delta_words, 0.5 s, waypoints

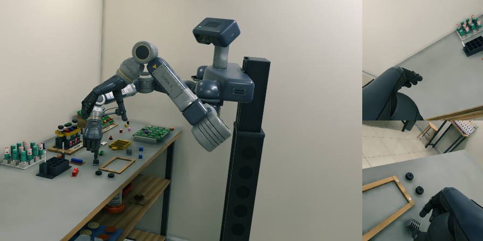R -310 601 1561, 0 100 0, 14 0 -99, 14, tips 15 27 124, 15 67 125, 6 43 73, -10 41 66, -21 39 60. L -207 320 1171, 0 100 0, 100 0 -5, 96, tips 15 12 123, 21 -106 124, 4 -106 125, -13 -107 122, -28 -104 102. Base. Camera 650, 2 26 97, 100 -9 0

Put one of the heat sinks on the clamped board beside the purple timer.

R down 20 near 2t500501500i500499500m500500500r500500499l500500500 L right 0 tipaway 0 B500500500
